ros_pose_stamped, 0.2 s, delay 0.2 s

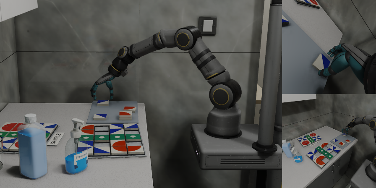R 553 -240 951, 0 0 -100, 100 1 0, 60, tips 13 3 105, 18 76 105, 3 76 105. Base. Camera 416 1590 1490, -2 -96 -27, -100 2 1
pose: {position: {x: 0.5526, y: -0.2400, z: 0.9514}, orientation: {x: -0.703, y: -0.711, z: 0.000, w: 0.002}}
gripper: {position: 0.0596}
thumb: {thumb_x: 0.0125, thumb_y: 0.0034, thumb_z: 0.1048}
index: {index_x: 0.0181, index_y: 0.0755, index_z: 0.1054}
middle: {middle_x: 0.0031, middle_y: 0.0755, middle_z: 0.1050}
base: {forward: 0.0000, left: 0.0000, turn_left: 0.000}

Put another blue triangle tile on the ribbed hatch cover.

pose: {position: {x: 0.5524, y: -0.2408, z: 0.9406}, orientation: {x: -0.706, y: -0.708, z: 0.000, w: 0.001}}
gripper: {position: 0.0597}
thumb: {thumb_x: 0.0126, thumb_y: 0.0033, thumb_z: 0.1048}
index: {index_x: 0.0181, index_y: 0.0754, index_z: 0.1054}
middle: {middle_x: 0.0032, middle_y: 0.0757, middle_z: 0.1051}
base: {forward: 0.0001, left: 0.0000, turn_left: 0.000}
